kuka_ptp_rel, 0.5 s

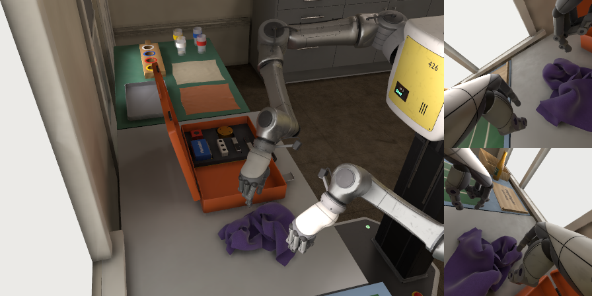R joints 83 33 -99 100 43 -42 69, 646 75 123, 0 0 -100, 75 66 0, 27, tips 14 20 134, 16 81 135, 7 47 81, -11 43 72. L joints 35 57 -57 127 22 -86 86, 574 257 101, 0 0 -100, -97 -25 0, 16, tips 15 -28 134, 17 -73 136, 7 -47 80, -11 -44 72. Torso joints 762. Base. Camera 943 821 938, -20 -76 -62, -97 25 0

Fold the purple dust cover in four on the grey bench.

R: GRIP(27.4)
L: PTP_REL {A1 0.34, A2 -10.55, A3 -1.30, A4 -7.03, A5 -4.67, A6 -12.24, A7 11.91}
L: GRIP(15.0)
L: SET_thumb({thumb_x 0.0, thumb_y -1.3, thumb_z 0.2})
